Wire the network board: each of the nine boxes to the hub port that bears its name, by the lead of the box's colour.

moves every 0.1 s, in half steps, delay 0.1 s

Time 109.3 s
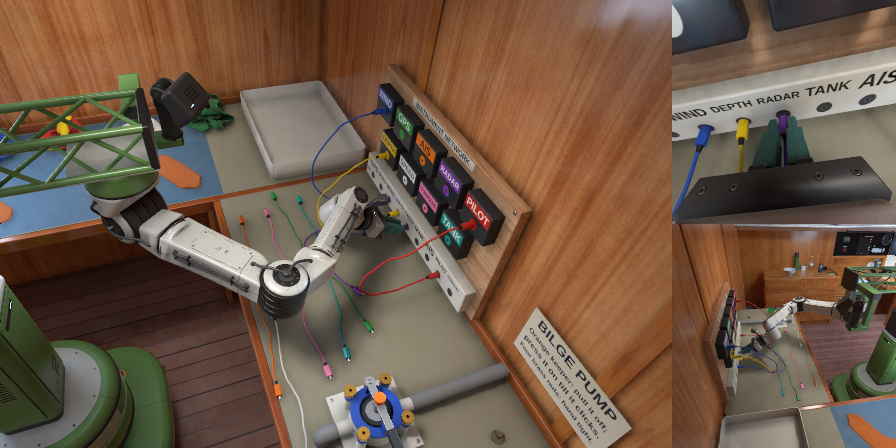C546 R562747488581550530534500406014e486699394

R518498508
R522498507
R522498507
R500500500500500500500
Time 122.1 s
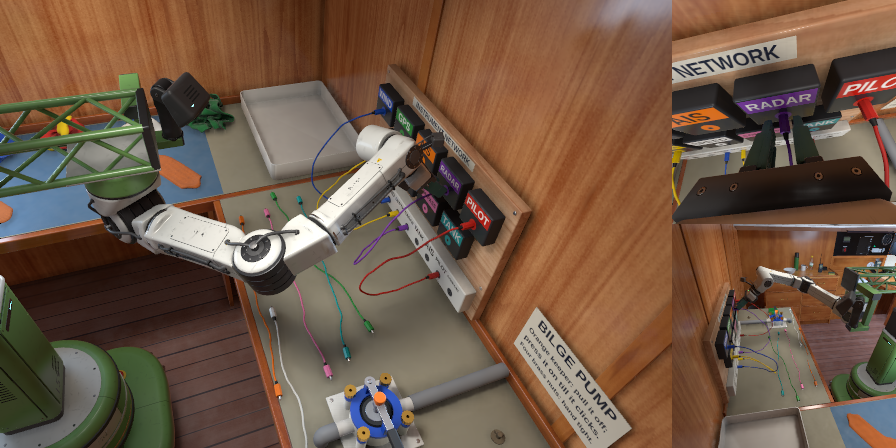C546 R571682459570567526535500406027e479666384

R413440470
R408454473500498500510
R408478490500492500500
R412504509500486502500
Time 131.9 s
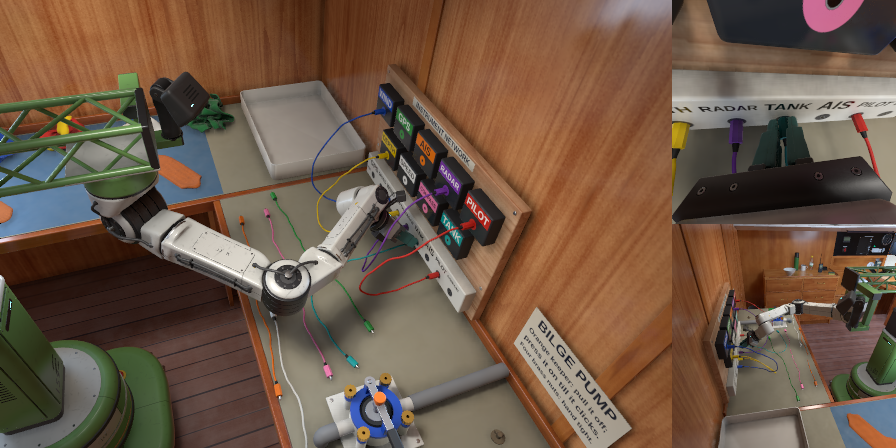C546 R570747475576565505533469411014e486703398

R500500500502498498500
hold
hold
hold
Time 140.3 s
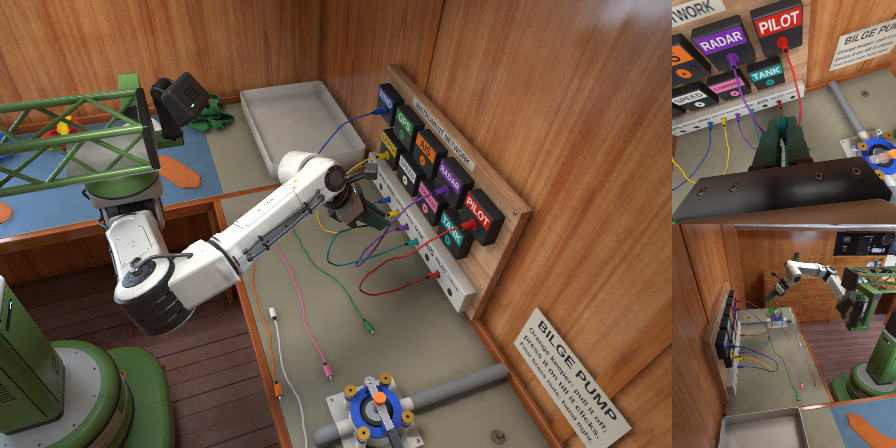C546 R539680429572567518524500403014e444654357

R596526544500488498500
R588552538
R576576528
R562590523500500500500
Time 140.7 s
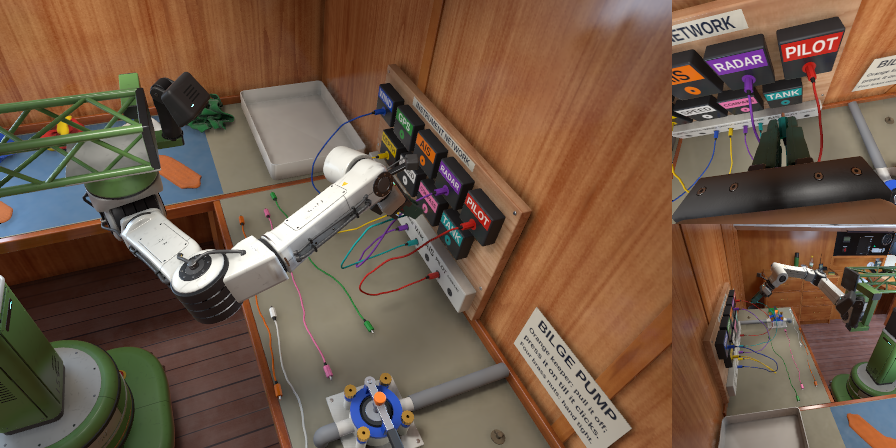C546 R558684439570567526535500406014e461660366

R551602517
R544604515
R540590514
R534568513
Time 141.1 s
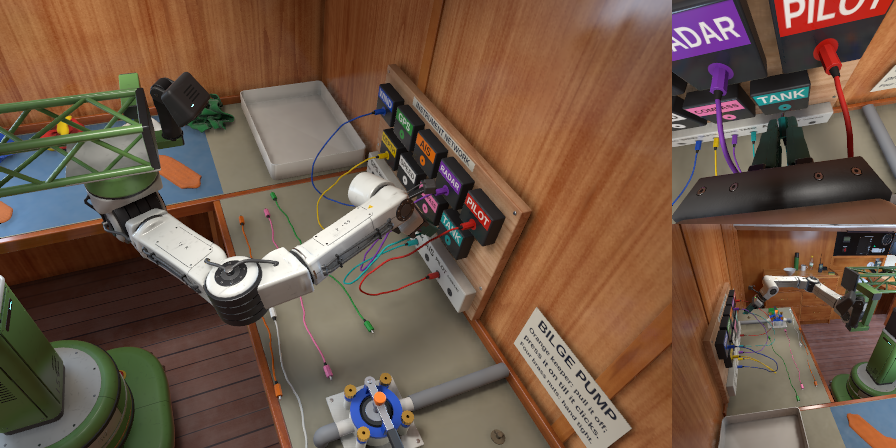C546 R570704443569567526535500406014e470671371

R522540507
R511520504
hold
R500502500
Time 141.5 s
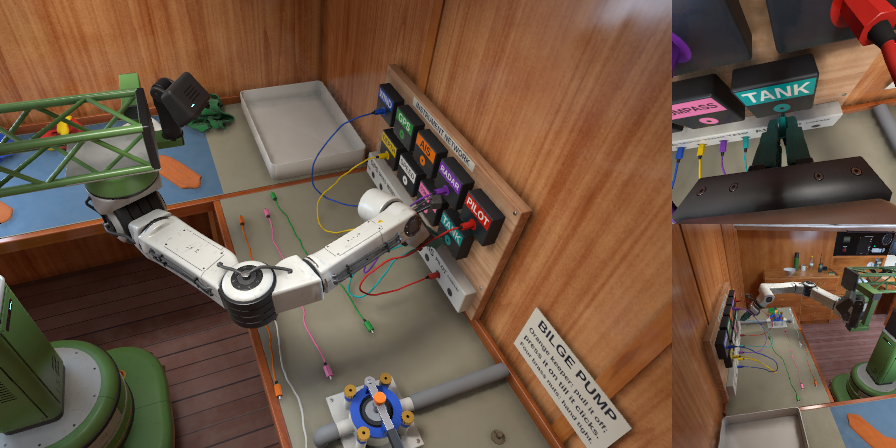C546 R576714445570567526535500406014e474677374

hold
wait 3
R500498502
R505498503
R509498504
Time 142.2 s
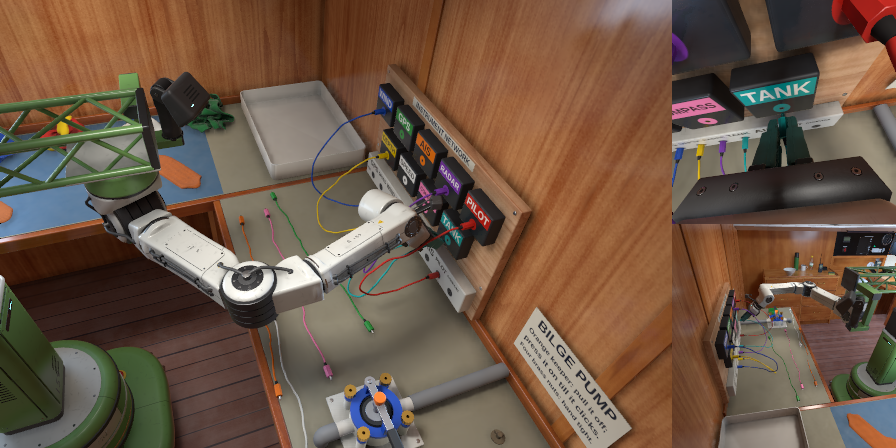C546 R576714445570567526535500406014e474677375

R509500504
R509500504
R511500504
R511498504
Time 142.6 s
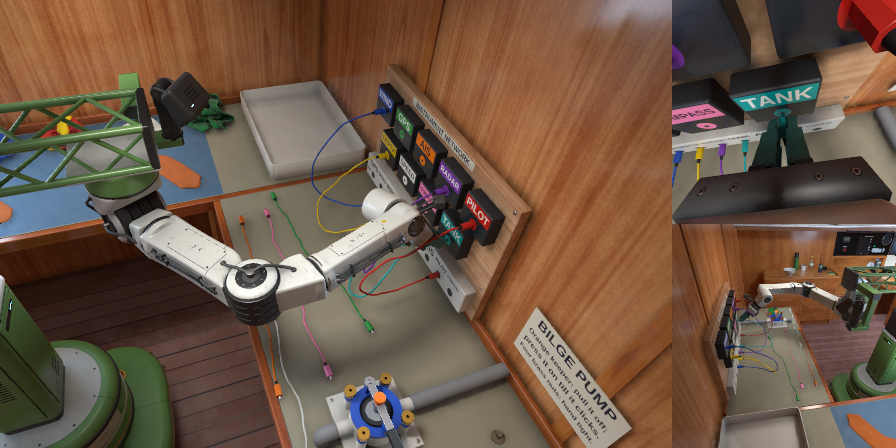C546 R578714446569567526535500406014e475678376

R513498503
R515498505
R518498506
R520498508
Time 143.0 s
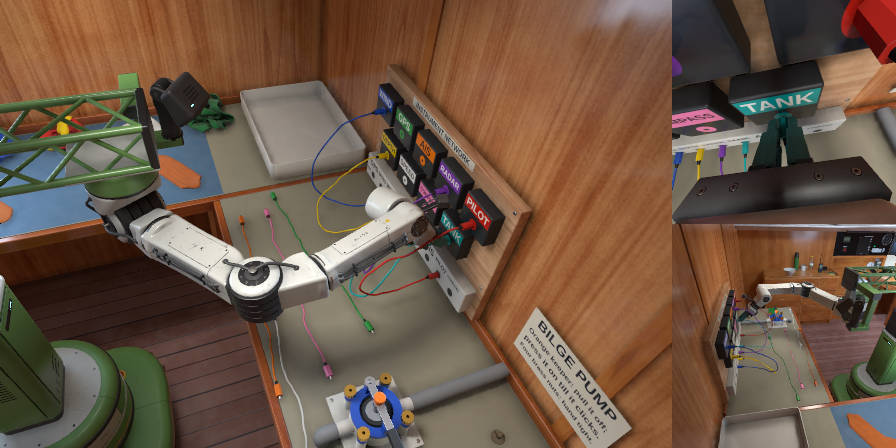C546 R579714447568568525535500406014e476678378

R520498508
R500500500500500500500
R500498500501500496500
hold
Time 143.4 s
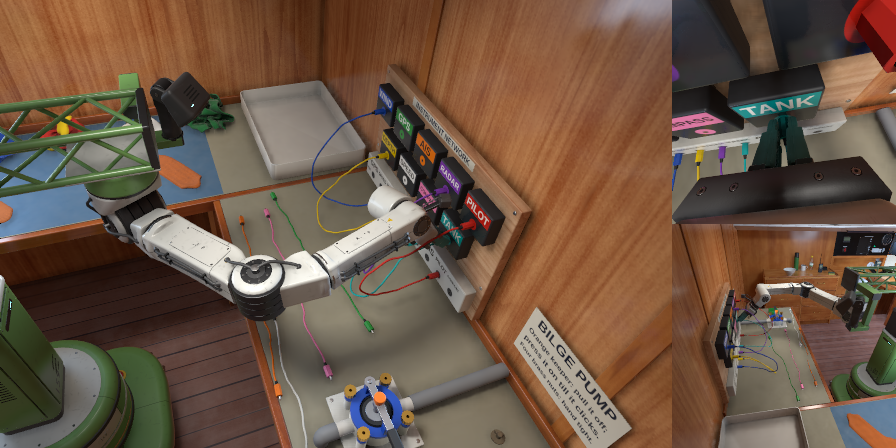C546 R580714447568569525535500406014e477678379

hold
hold
hold
R500500500500500500500
hold
hold
hold
R500500500500500500513
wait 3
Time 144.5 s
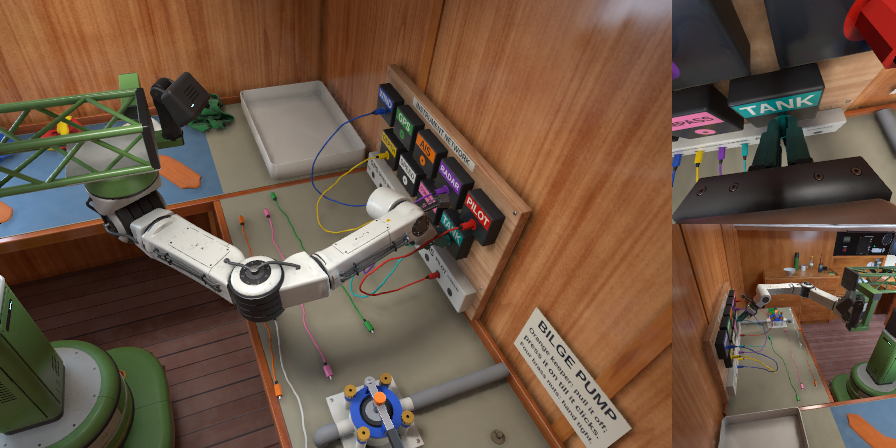C546 R580714447569568525535500406014e477678378

hold
hold
R498498500
R491488496502500498500
R480476492
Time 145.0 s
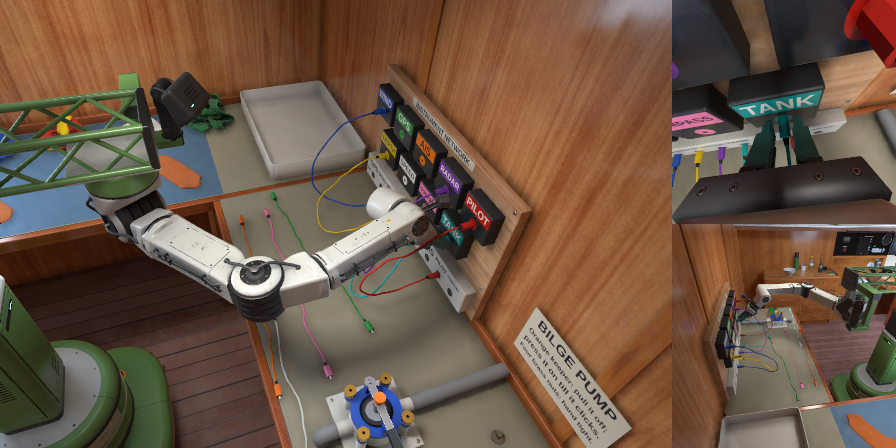C546 R580715447569568525535500406027e477678378

R466464487
R458456487
R460450484
R464446487
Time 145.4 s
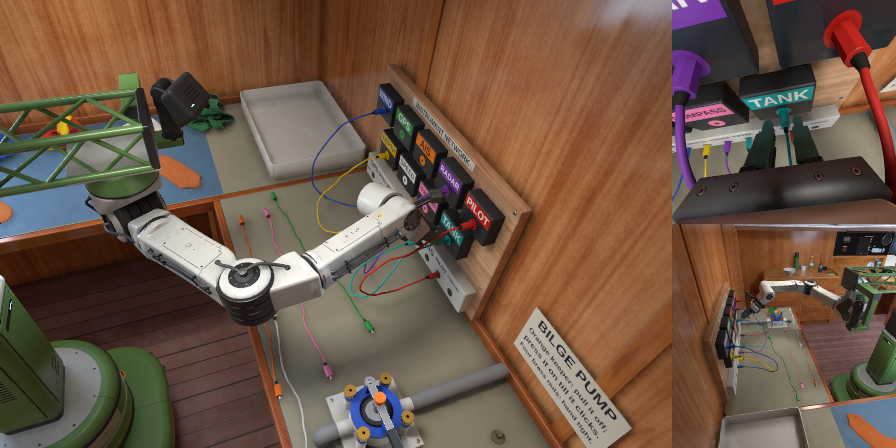C546 R574708444570567526535500406027e472674373

R469442489
R473440490
R473440490
R469442490
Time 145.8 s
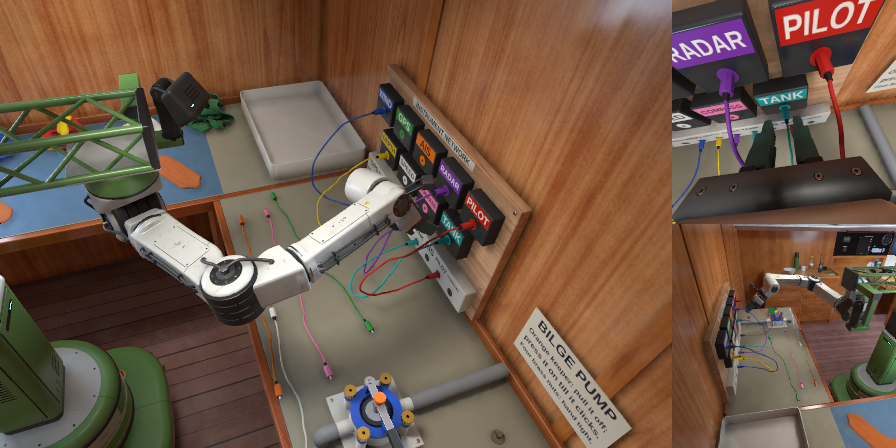C546 R567696442570567526534500406027e467667370

R464446487
R460450484
R453456484
R451462482
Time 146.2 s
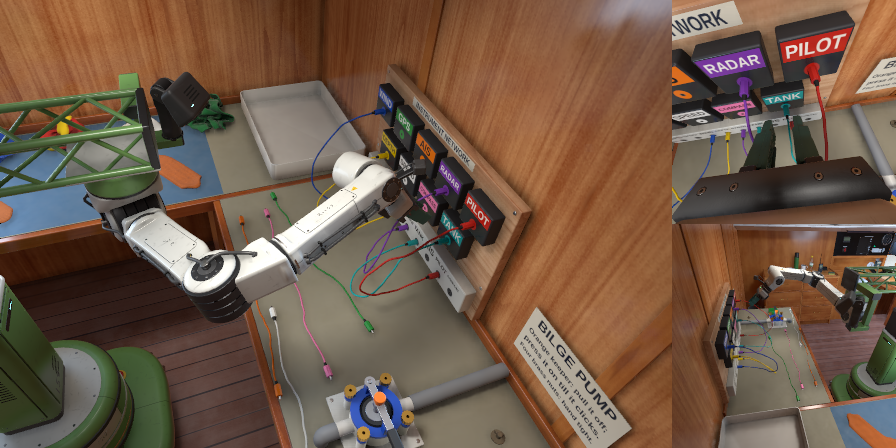C546 R560685439570567526535500406027e462661366

R448470477500502500500
R446478469500506500500
R449500456500516500500
R452526443500526500500
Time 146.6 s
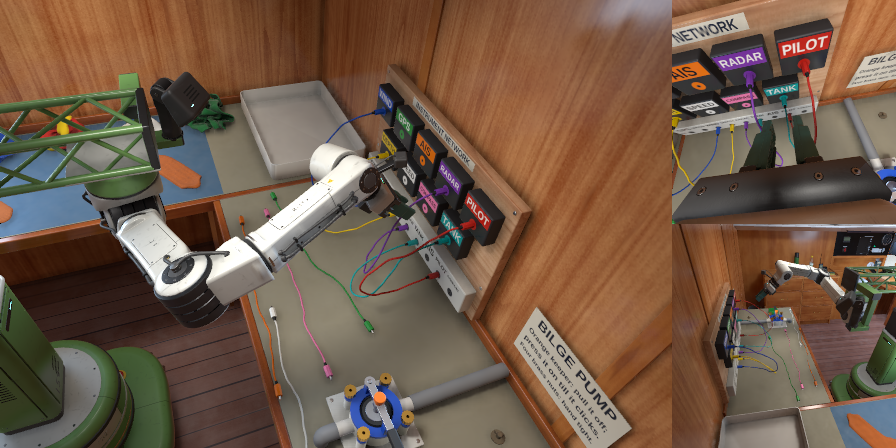C546 R549678434570567524533500406027e452657361

R459548435500534500500
R466562432500538500506
R466566432500540502500
R459566433500540502500
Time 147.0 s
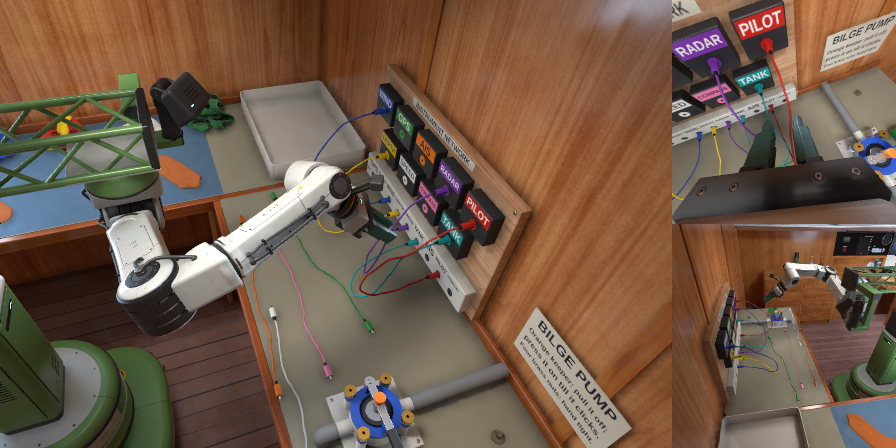C546 R540687421574566508511500401027e441654355

R451566435500540500500e472506486
R445568436498542500500e481534478
R437566440498542500500e483536479
R432564443500540502500e480522486
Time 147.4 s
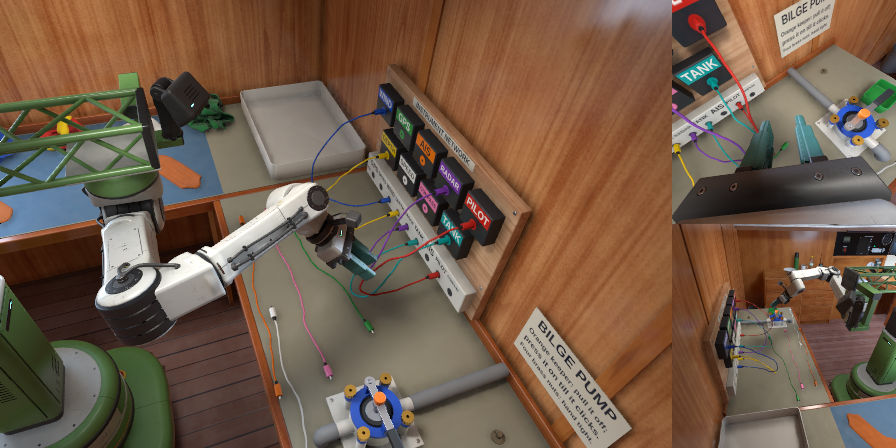C546 R530701407573566486481500402033e435656351

R428562444500540502500
R426564445500542500500
R424564445500542500500
R424564445500540502500
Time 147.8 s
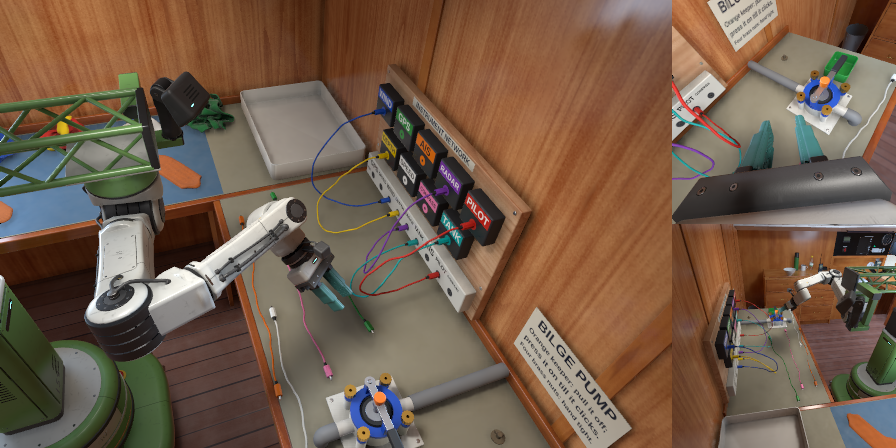C546 R515715396566566466454500411033e431661348

R424564445500540502500e488514494
R424564445498540500500e493510497
R424564445498542500500
R425566447500542502500e489534488
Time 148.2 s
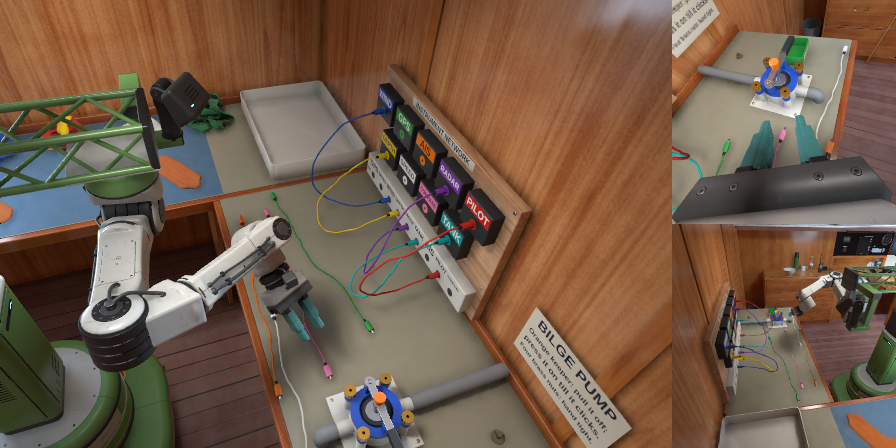C546 R500728384554566448430500428033e427665346

R430576454500536502500e499528494
R442588460500530500500e513522501
R459592474500522500500e532518507
R479582486500512502500e537522508
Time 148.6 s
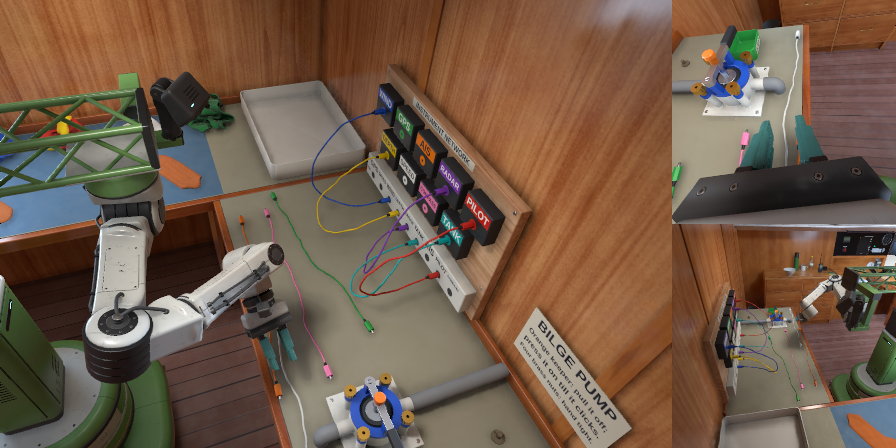C546 R485744374538566436414500449033e427671345

R491556496e526524506
R498530498e511518502
R500512500500500500500e504510501
hold
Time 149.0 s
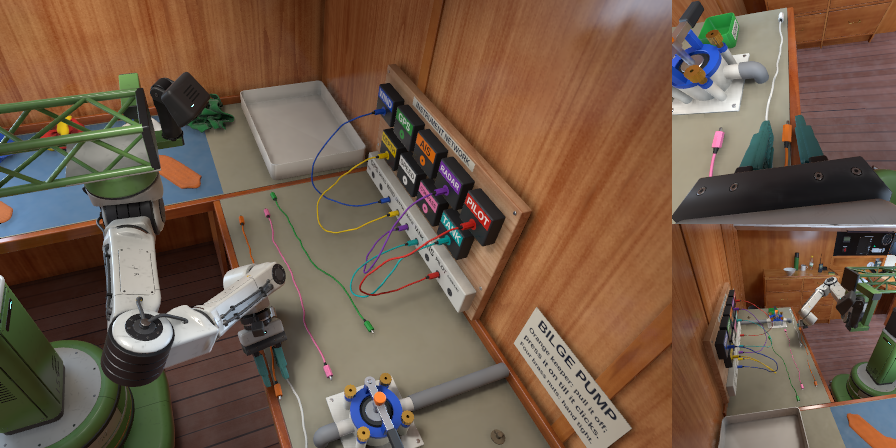C546 R482757372534567434411500454033e432675346

hold
hold
hold
R500520498
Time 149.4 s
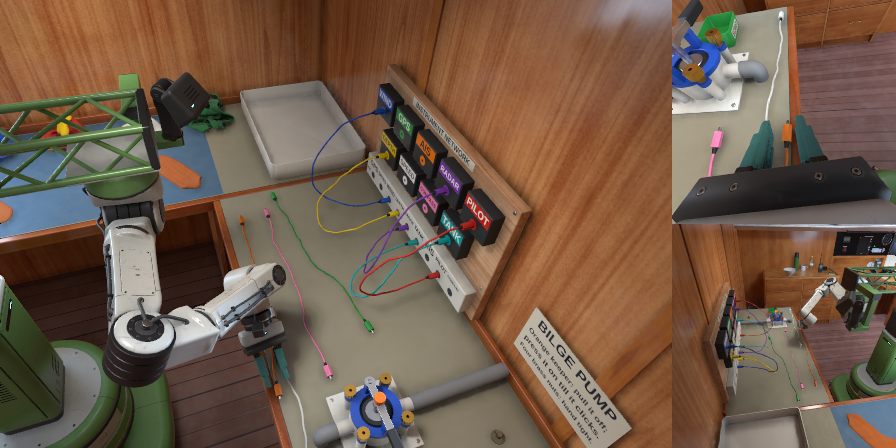C546 R482758372534567434411500454033e432676346

R502538498
R503542497
R502534500
R502520500
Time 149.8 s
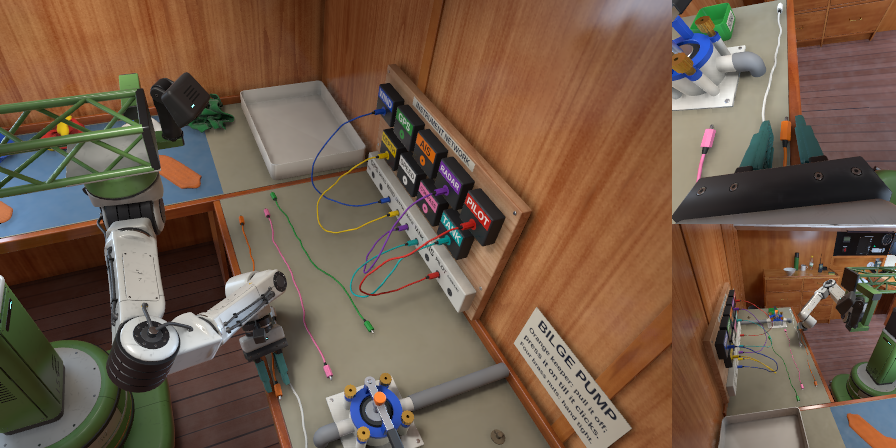C546 R483764372534567434411500454033e433681346

R500508500
hold
R498498500500500500467
R500498500
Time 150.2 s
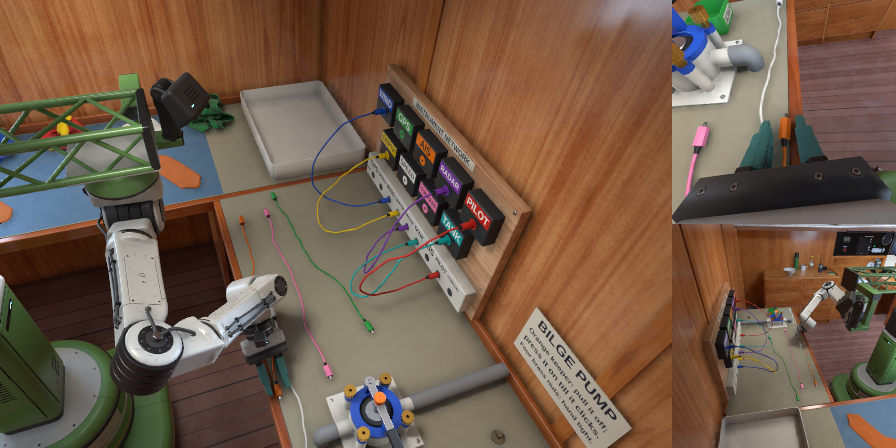C546 R483766372534567434411500454033e434683346

hold
hold
hold
hold
hold
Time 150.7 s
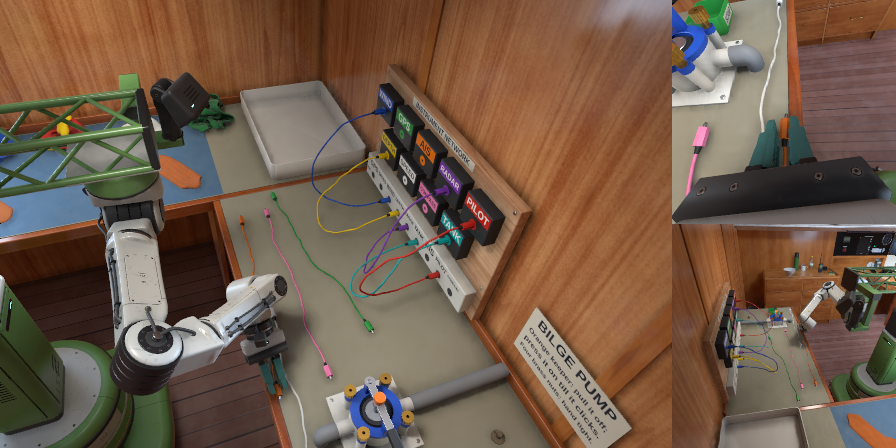C546 R483766372534567434411500454015e434683346

hold
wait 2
R500480500
R500454500
R500422500e484434500
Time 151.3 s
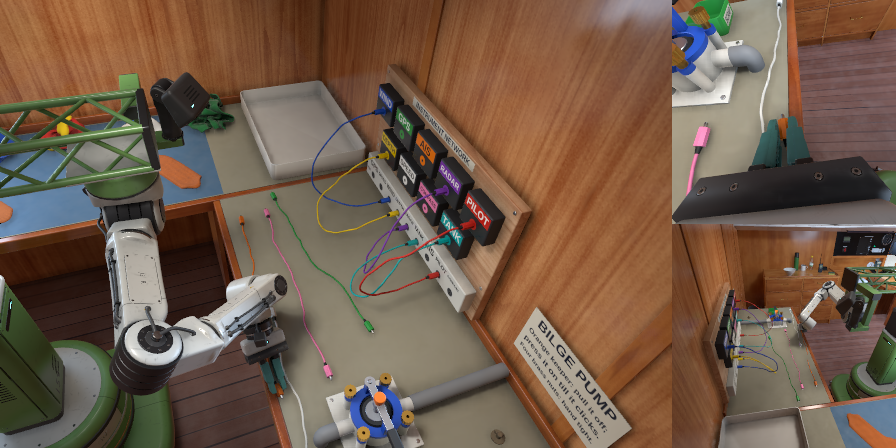C546 R483765372534567434411500454014e433682346

R501402504e482416504
R506406517498494500500
R516426535494486501500
R528452559489478505500
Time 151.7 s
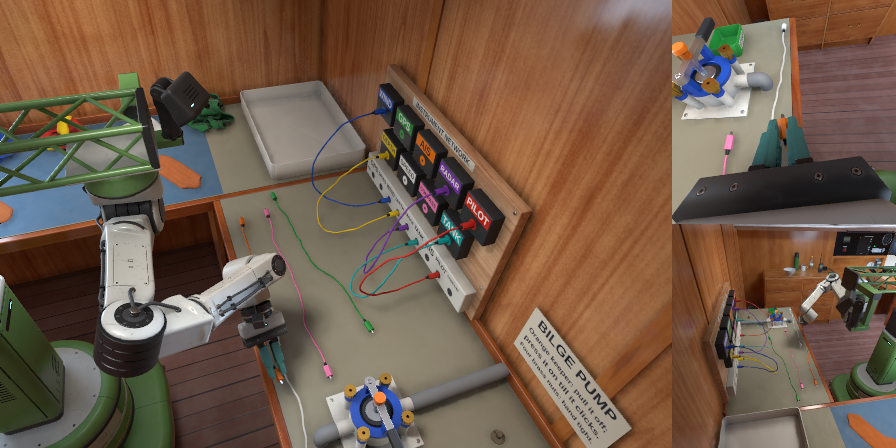C546 R483747373535567434412500452014e430667347

R536470580485470505500
R541480591483466506500
R541482593483464506500
R542484595483464508500e598486570
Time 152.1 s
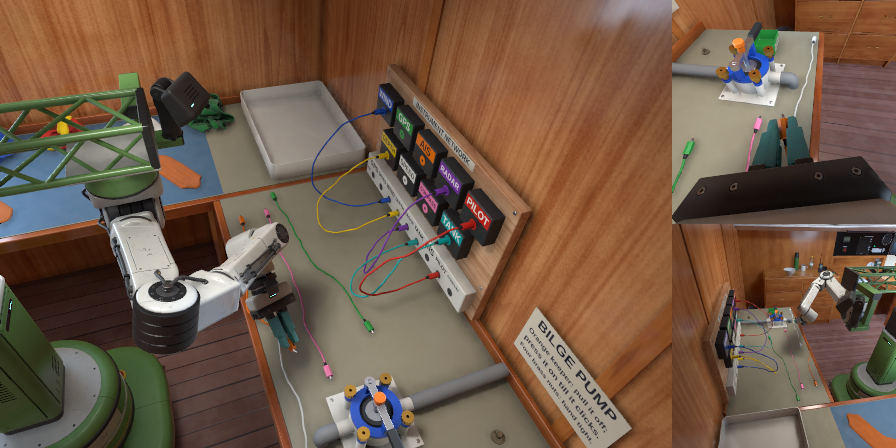C546 R490739388546562436424491436014e447663355

R542484595485464507500e592460590
R542484595485464505500e582460592
R540482596485464505500e568474585
R540482596485466505500
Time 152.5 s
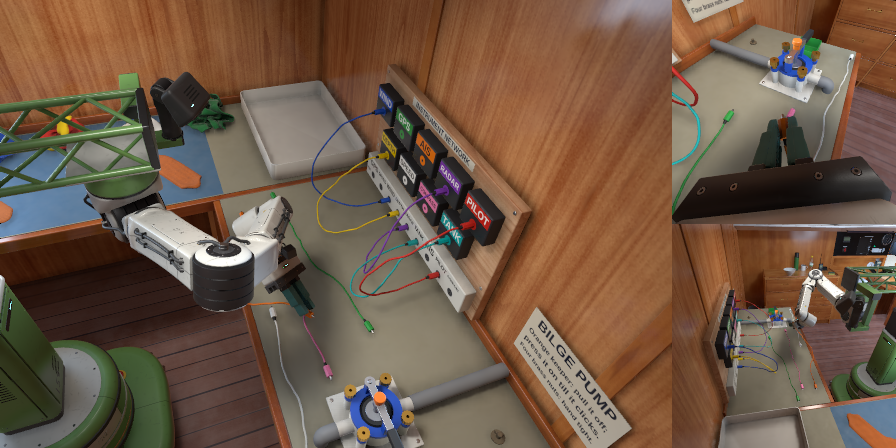C546 R499736408559557443443479420014e466658372

R540482596483464506500
R540484596483464508500
R542484595485464507500
R545486590485464505500e526496552
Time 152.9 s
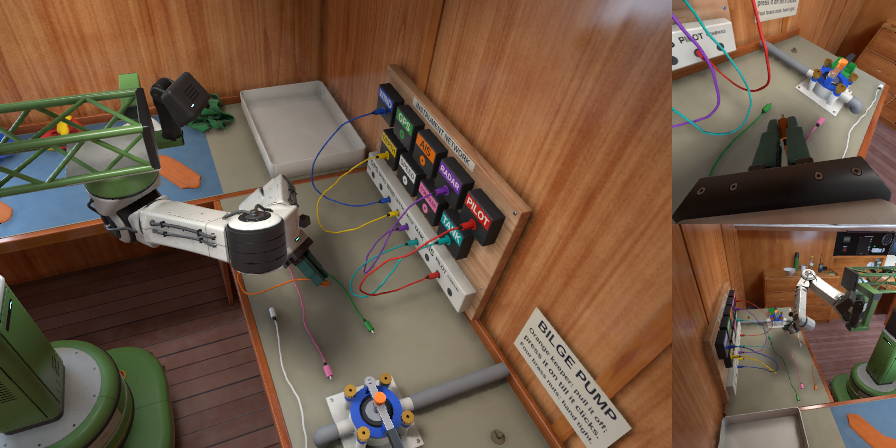C546 R507732429570554453466467412014e477655388

R549488583485464505500
R555492574485464505500
R564496566485464505500
R571500554485464505500e504508501
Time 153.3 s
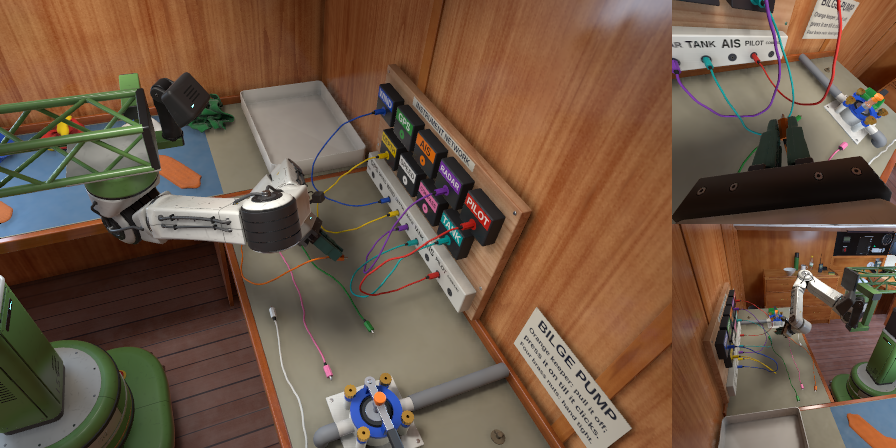C546 R518730446578552466491455411014e481653398

R578504546485464507500e504530481
R586508538485464507500e502528481
R591514533485466505500
R597528519488474503500
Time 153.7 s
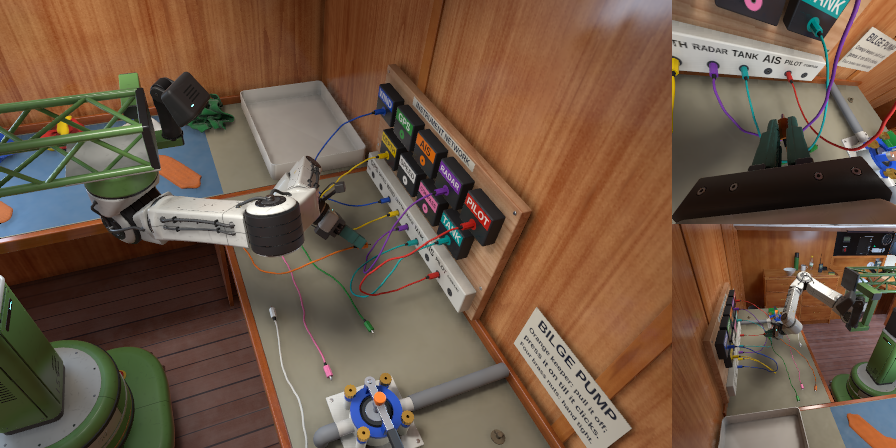C546 R534731457582553481516446418014e483656397

R600540508495482503500
R602550498
R599552492500498500500e522542524
R587548493e519530529
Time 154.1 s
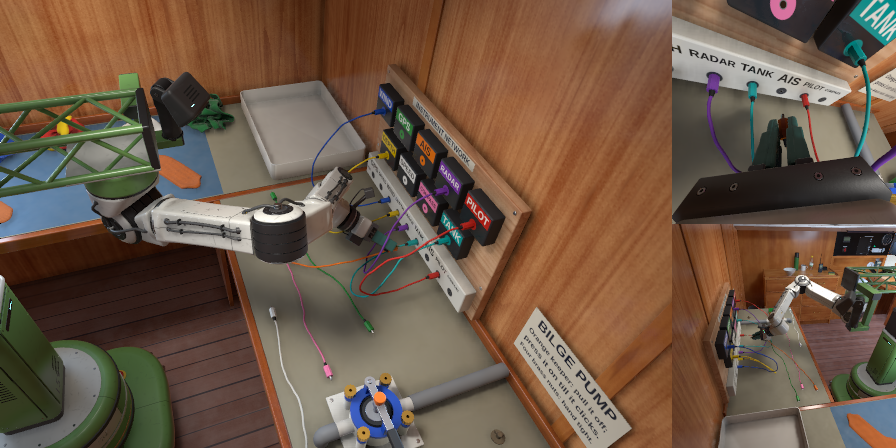C546 R555738460583554489528441424014e485663398

R569536495
R544524496500500500500
R522512497
hold
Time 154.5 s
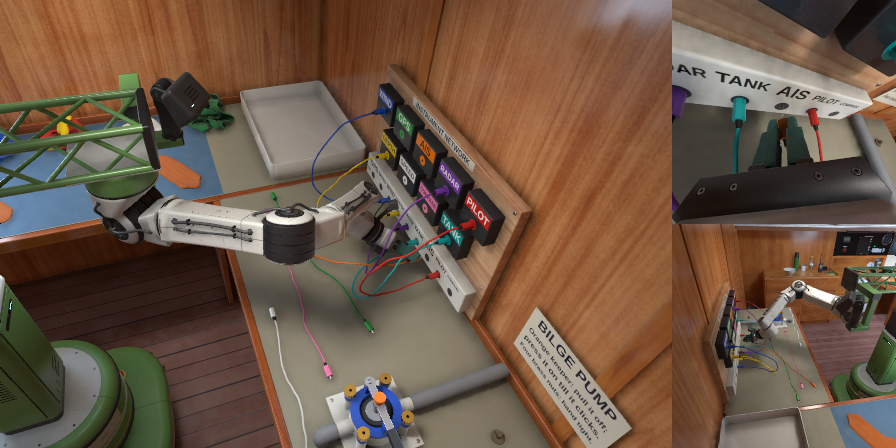C546 R570746459583554489528441424014e489670404

hold
R500500498
hold
hold
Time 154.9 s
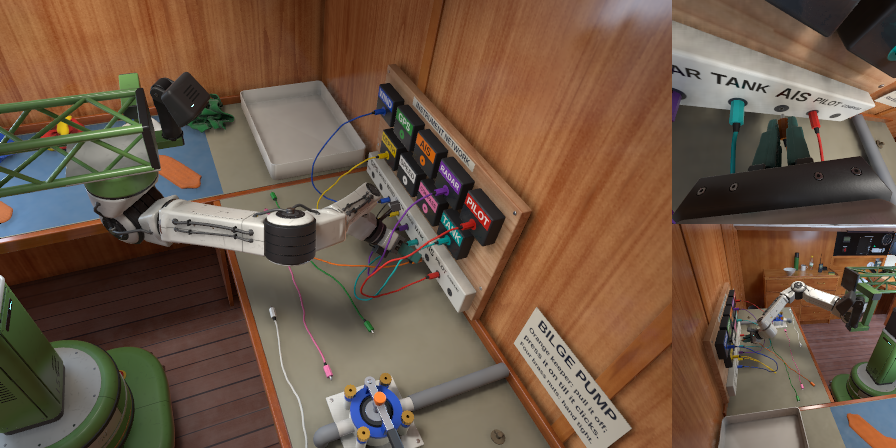C546 R571747459583554489528441424014e489670404

hold
R502500502
R507500503
R509500504
R509500504
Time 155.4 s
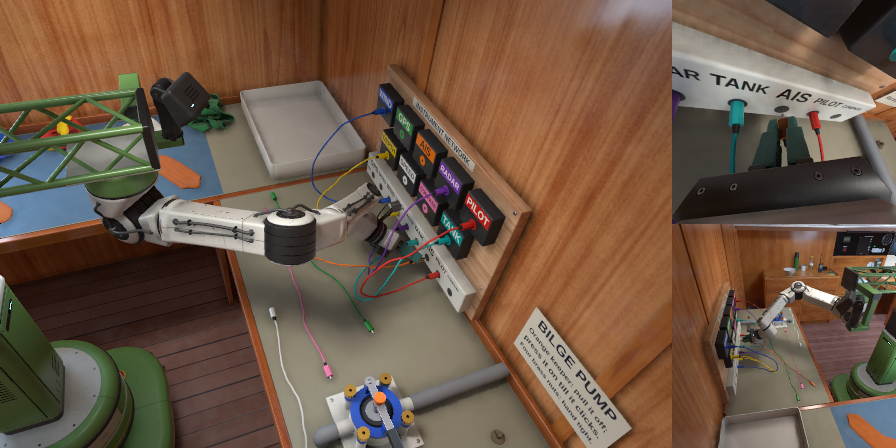C546 R571747459583554489528441424014e489671404

R510500506
R512498506
R512498506
R513498505
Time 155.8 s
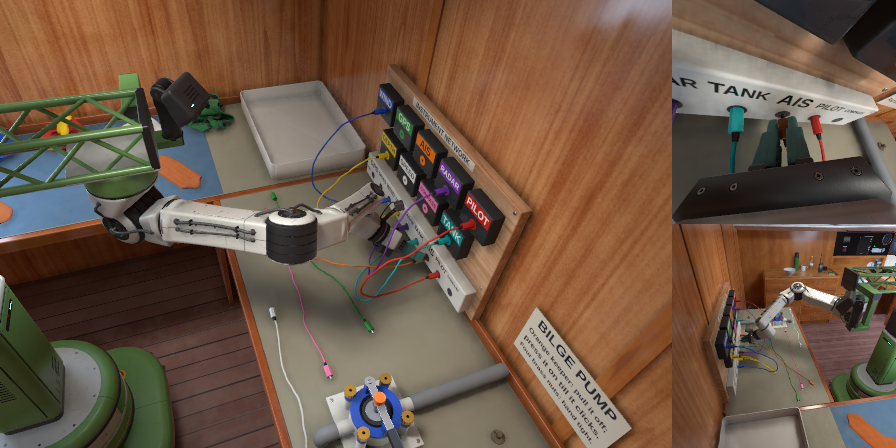C546 R573747460583554488528441424014e490671405

R515498505
R518498506
R520498508
R523498509
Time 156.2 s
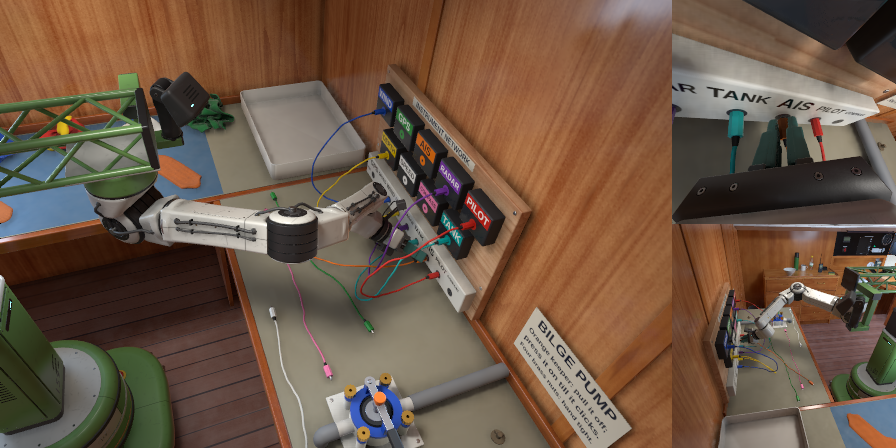C546 R574747460583555488528441424014e490672406

R525498509
R500500500500500500500
R500500500502498498500
hold
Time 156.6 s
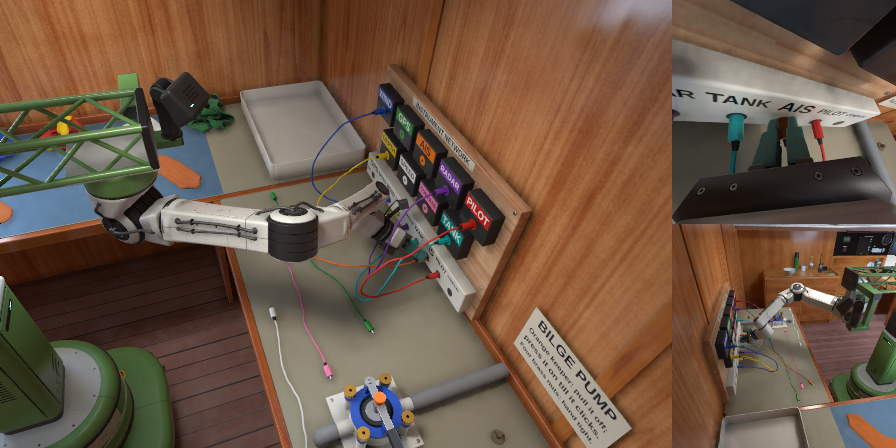C546 R575747461582556487528441424014e490672407

hold
hold
hold
R502498502502498498513
hold
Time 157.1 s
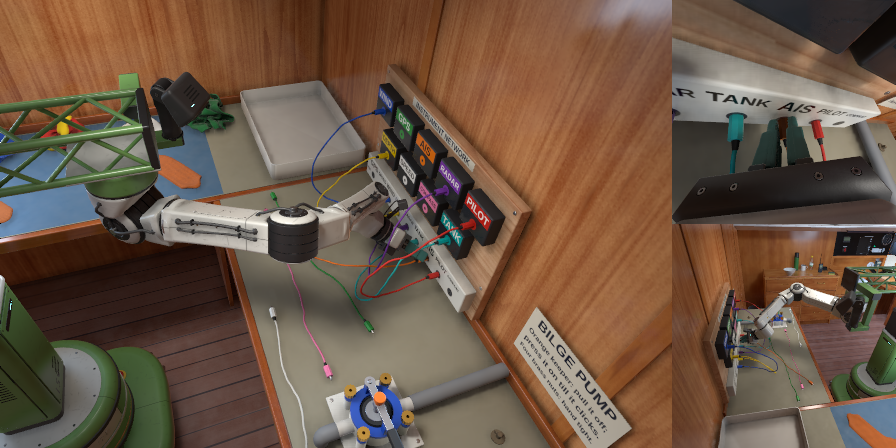C546 R575747461583555488528441424014e490672407

hold
R500498502500498498500
hold
hold
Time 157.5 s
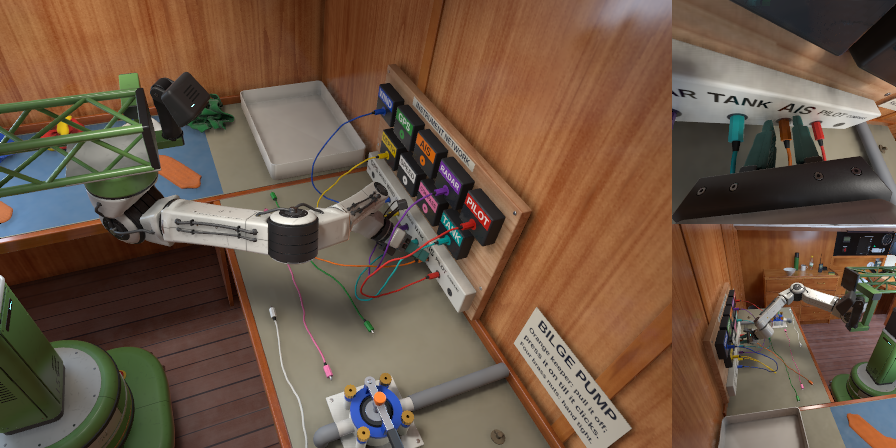C546 R575747461583554489528441424027e490672406

R498498498
R484488502
R464476504
R438460506
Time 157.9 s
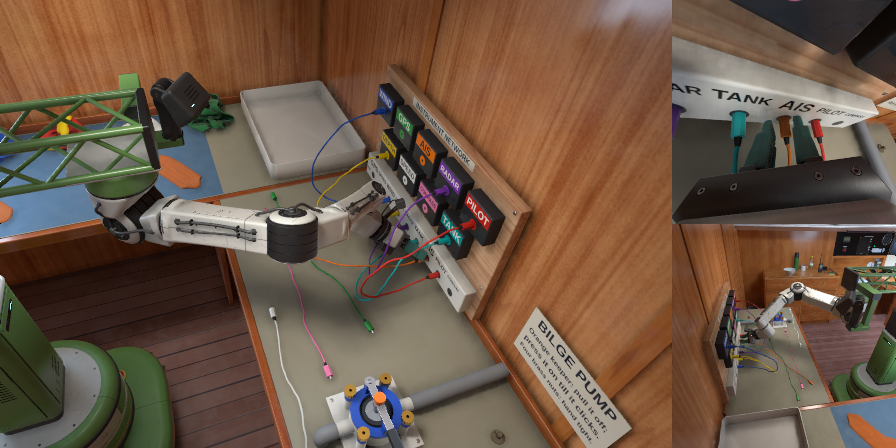C546 R573746461583554489528441424027e490671406

R415452507
R402450501e477442479
R397458498500498502506e475444479
R400470502501492504500e475458471
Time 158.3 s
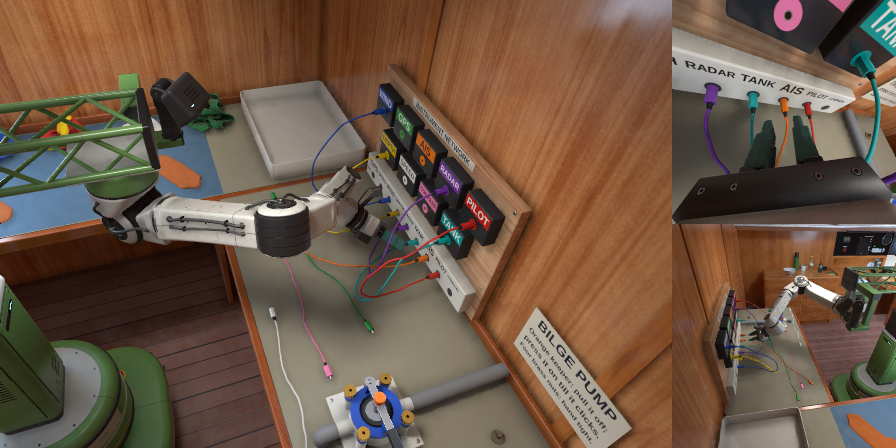C546 R555736462584554489528441424027e486662401

R407482513502484508500e478490456
R419494524502474510500e479502453
R431502532503466512500e479502460
R439508538503464514500e482514457
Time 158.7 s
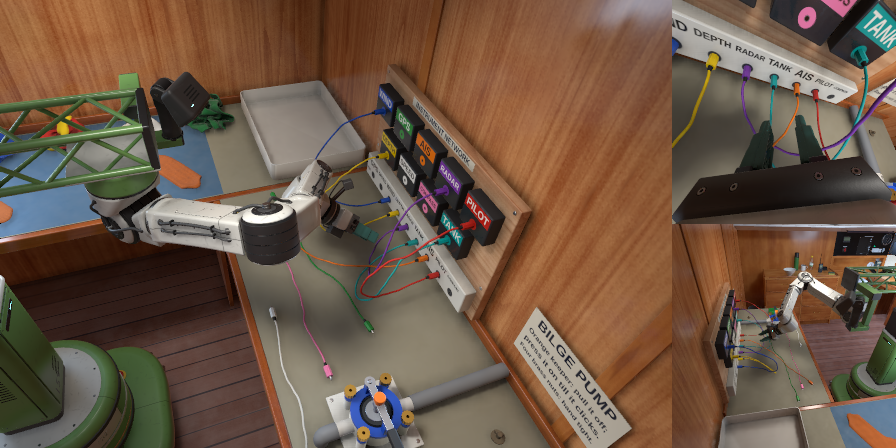C546 R537733465581558502542444429033e481657393

R441510538503464516500e482520457
R440510536503464516500
R440508536503462514500
R441508538503462514500
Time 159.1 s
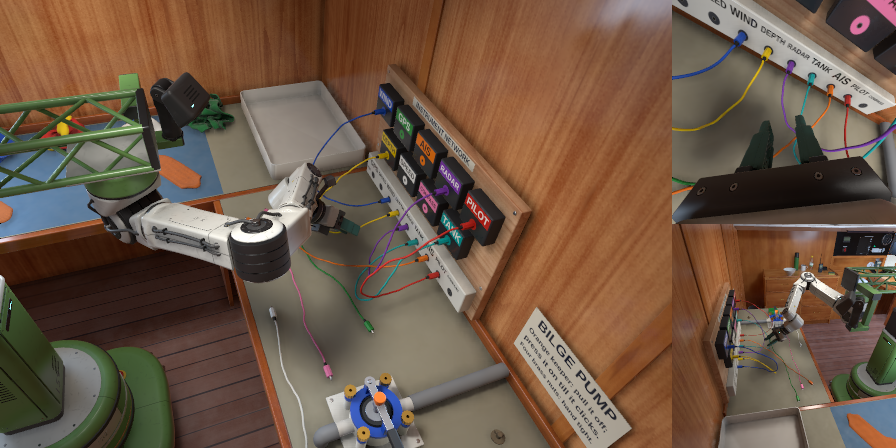C546 R524735473571566523565451442033e477659386

R440508536503464514500e487504476
R438508534503464516500e488518472
R438508534505464515500e489510478
R438508534505464513500
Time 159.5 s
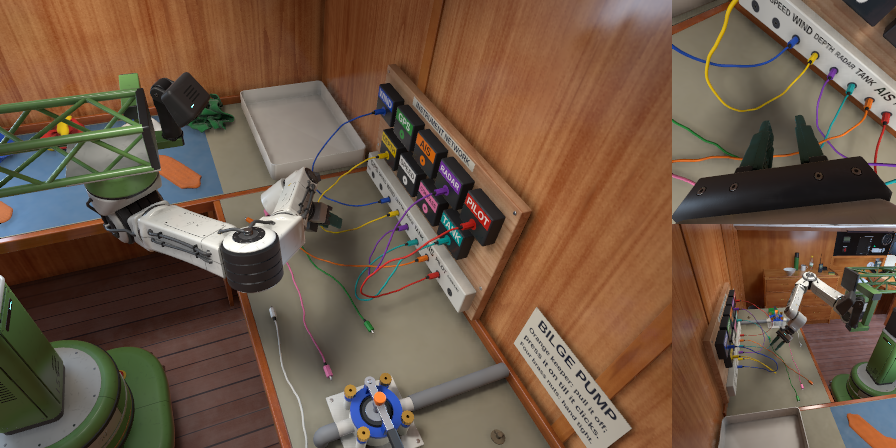C546 R511737480555572542583460461033e474660381

R438508534503464514500
R436508533503462514500e497502497
R436506533503462516500e501514496
R435508531503464516500
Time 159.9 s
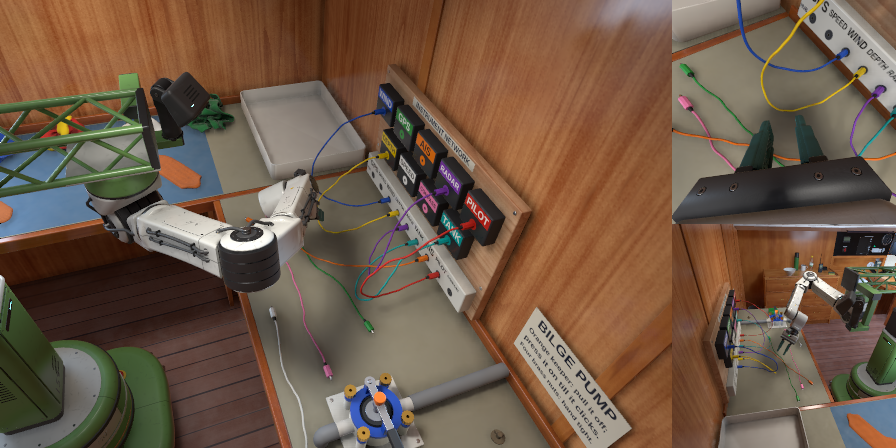C546 R498739487535575556593469483033e473659380

R436506533503464514500
R435506531503464514500
R437506530503462514500
R435506531505462515500
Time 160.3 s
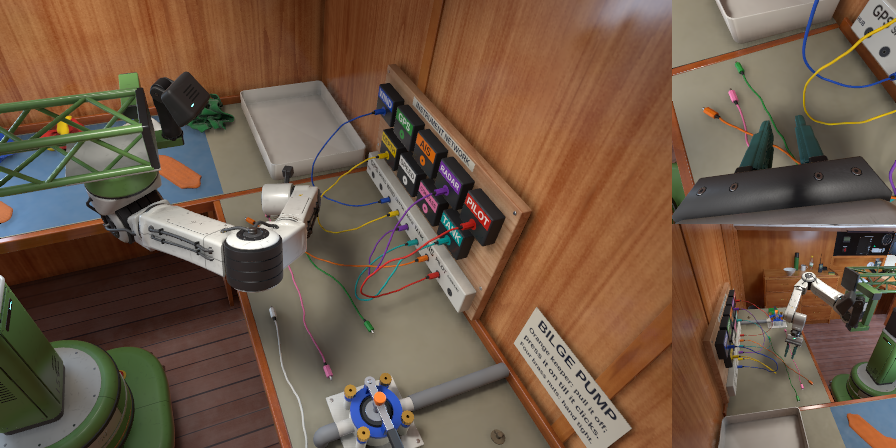C546 R485740494512577563597479508033e475661381

R435506531503462516500
R435504529503464514500
R435506529503464514500
R434506527503464514500
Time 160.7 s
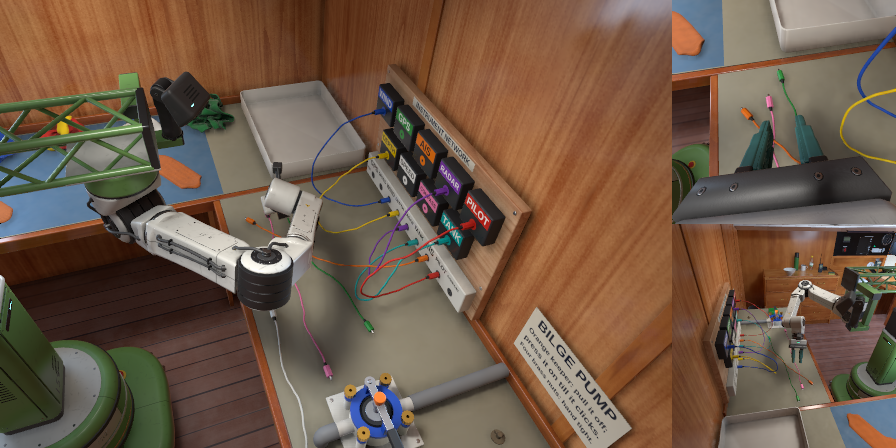C546 R471741500487575565594488533033e479675382

R434506527503462514500
R434506527505462513500
R438510526505464513500
R446528522503470512500
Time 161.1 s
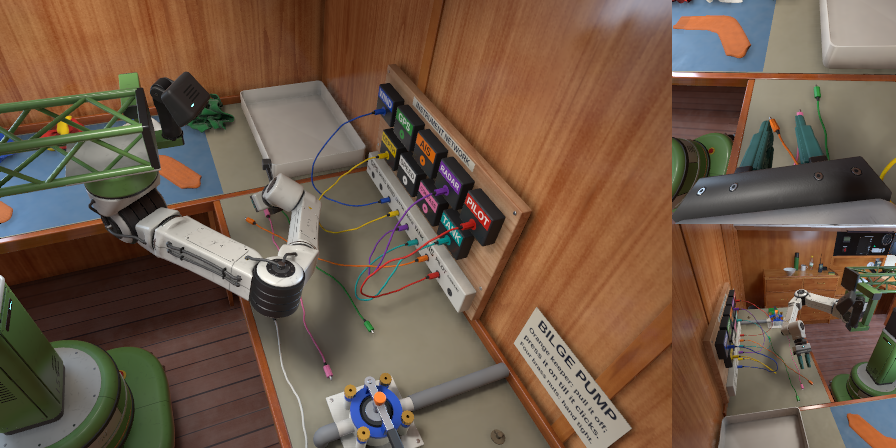C546 R458743506462571560582496557033e483689388

R454548516500476510500
R472564510501484506500
R487564505501492504500
R496546501
